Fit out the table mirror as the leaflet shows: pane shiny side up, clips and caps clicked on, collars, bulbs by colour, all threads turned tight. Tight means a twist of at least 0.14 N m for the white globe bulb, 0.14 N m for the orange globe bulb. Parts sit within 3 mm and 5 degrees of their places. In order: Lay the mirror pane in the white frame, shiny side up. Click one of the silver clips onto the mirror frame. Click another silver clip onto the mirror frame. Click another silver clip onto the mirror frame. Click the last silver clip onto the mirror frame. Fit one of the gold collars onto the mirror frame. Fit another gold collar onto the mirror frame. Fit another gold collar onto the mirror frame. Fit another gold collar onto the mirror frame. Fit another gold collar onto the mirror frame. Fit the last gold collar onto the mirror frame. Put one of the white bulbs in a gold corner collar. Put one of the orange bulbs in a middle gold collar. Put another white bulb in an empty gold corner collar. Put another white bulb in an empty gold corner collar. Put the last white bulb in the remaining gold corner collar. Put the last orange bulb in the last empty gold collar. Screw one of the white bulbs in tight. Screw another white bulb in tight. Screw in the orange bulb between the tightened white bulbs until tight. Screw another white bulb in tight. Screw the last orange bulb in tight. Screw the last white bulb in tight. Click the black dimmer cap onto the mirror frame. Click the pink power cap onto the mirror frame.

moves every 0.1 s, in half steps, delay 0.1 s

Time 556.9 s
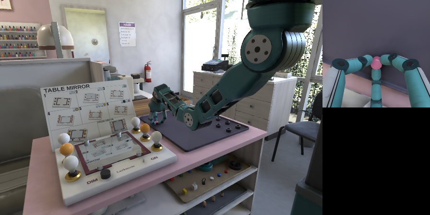C517 R491601501494597524526524407017t500483652i515509652m486508651e533563416

R501502498
hold
hold
R500502500
hold
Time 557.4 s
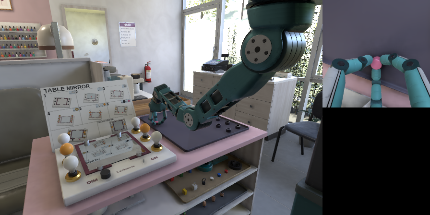C517 R491601501494597524526524407017t500483652i515508652m486508651e533563416

Rt500505498i494497497m506496497
R500500500500502500500t500501500i500500501m500500501
Rt500499500i501500500m499500500
Rt500498500i501501500m499501500
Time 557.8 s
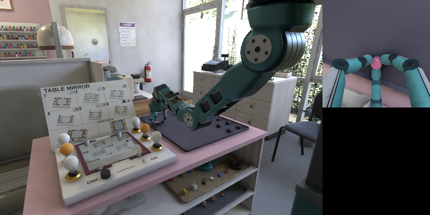C517 R491601501494597524526524406019t500482652i516509652m485509652e533563416

R500502500500502500500t500498499i502501499m498501499
Rt500498500i503501500m497501500
Rt500492500i509505500m491505500
R500498500t500487501i515509501m485509501
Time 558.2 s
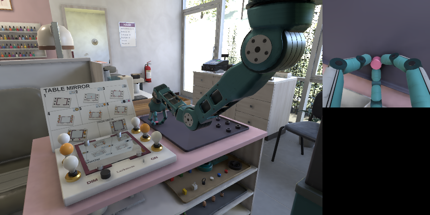C517 R491601501494597524525524406025t500478652i518510651m483510651e533563416

R500488500500502500500i516509501m483510501
R500470500i514508501m485508501
R499452502496500500500i505503501m495503501
R498444503489502498500i498499501m502499501
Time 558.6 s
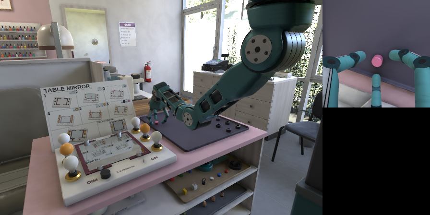C517 R491596501494597523524523406058t500467653i534519652m466520652e532561417

R499450506482504496500i495497500m505497500
R499464506472504492500
R499476506469504493500
R498484503477504495500
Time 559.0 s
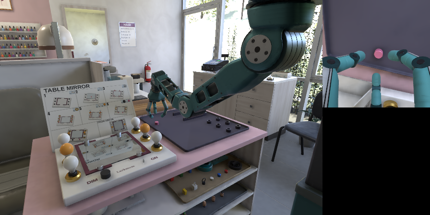C517 R491589502498600509523509403051t500467653i529517652m470517652e529553424

R500490500488502497500
R500494500
R500498500498500499500
hold
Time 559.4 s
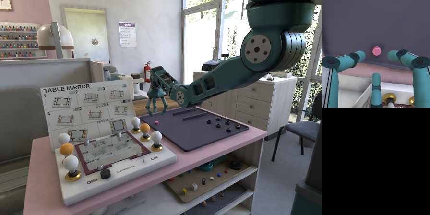C517 R491587502500600500521500402050t500467653i529517652m471517652e527544429

hold
hold
R500518500t500506500i496498500m504498500
R501536498
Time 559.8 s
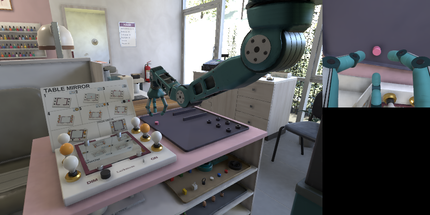C517 R490587502500600500521500402050t500467653i529517652m471517652e527544429

R501548498t500506500i496498500m504498500
R500544500t500506500i496498500m504498500
R500538500t500506500i496498500m504498500
R501530498t500506500i496498500m504498500
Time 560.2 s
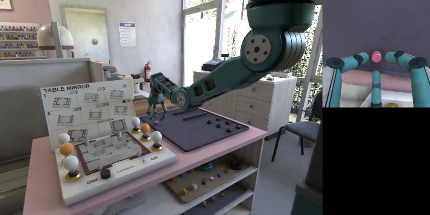C517 R491596502500600500521500402037t500476653i524514652m476514652e527546428

R500524500t500506500i496498500m504498500
R500518500t500506500i496498500m504498500
R500510500t500506500i496498500m504498500
Rt500506500i496498500m504498500
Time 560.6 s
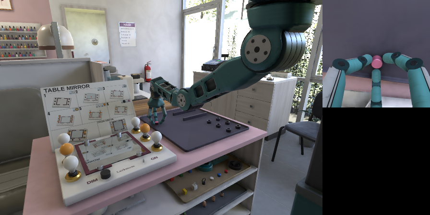C517 R491601502500600500521500402024t500484653i519511652m481511652e528547428

R500500500t500506500i496498500m504498500
Rt500506500i496498500m504498500
Rt500503499i497498499m503498499
Rt500507495i491495495m509495495
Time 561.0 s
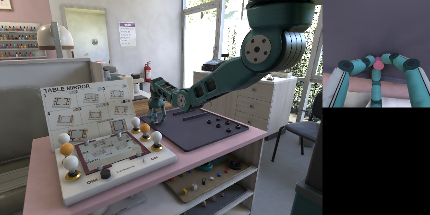C517 R491601502500600500521500402018t500488654i517510653m483510653e528547428

Rt500511492i485491491m515492491
Rt500513492i483490490m516491490
Rt500511494m515491492
hold
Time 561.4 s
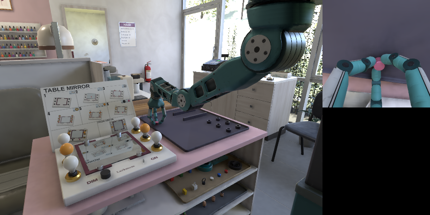C517 R491601502500600500521500402015t500490651i516509652m484509651e528547428

R500496500
R500472500
R499444497
R495422485
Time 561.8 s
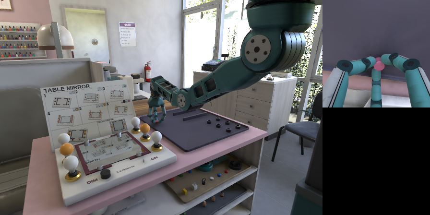C517 R491597502500600500521500402015t500490651i516509652m484509652e528547428

R489418468500498500500
R481428439500496500500
R472444415498494499500
R469458401498494499500
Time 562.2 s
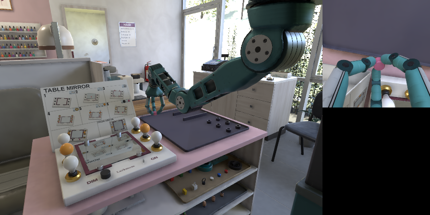C517 R488582493500600501523501403015t500490651i516509652m484509652e526549426

R468464399498494499500t500510495
R466470398498494499500m516492491
R466474395498492499500i483491490m516492491
R466480395498492499500i483491490m516493491
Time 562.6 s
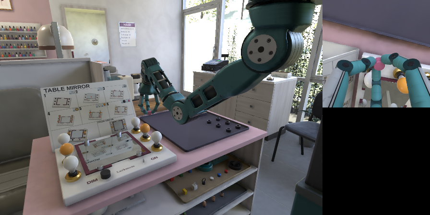C517 R480574470500600501528501404015t500490651i516509652m484509651e521557414

R466484395497494498500i483491490m516493492
R465490392497494498500i483492491m516493492
R465494392498494499500i483492491m516493492
R465502392498492499500i483492491m516493492
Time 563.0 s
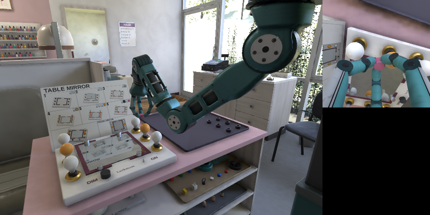C517 R473571448500600501532501405015t500490651i516509652m484509651e516561403

R466504395498492499500i483492491m516493492
R466512395498494499500i483492491m516493492
R469518401497494501500i483492491m516493492
R480530434i483492491m516493492
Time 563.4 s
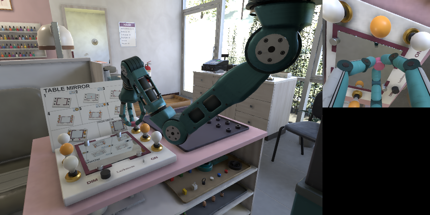C517 R467573427500600500537500407015t500490651i516509652m484509651e513565391

R491538469i483492491m516493492
R498528492500500500500t500510496i483492491m516493492
R500512500i483492491m516493492
Ri483492491m516493492
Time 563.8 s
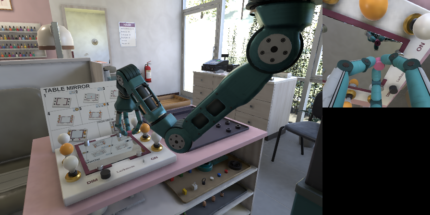C517 R465579423500600500538500407015t500490652i516509652m484509651e515567387

Rt500510495i483492491m516493492
Ri483492491m516494492
Ri483492491m517494492 B500500506
Ri483492491m517494492 B500500512
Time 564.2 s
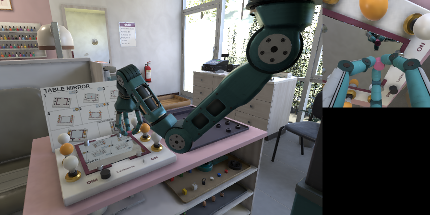C517 R465579422500600500538500408015t500490652i516509652m484509652e515567387

Ri483492491m517494492 B500500513
Ri482492491m517494492 B497500507
Ri482492491m517494492 B485500502
Ri482492491m517494492 B469500500
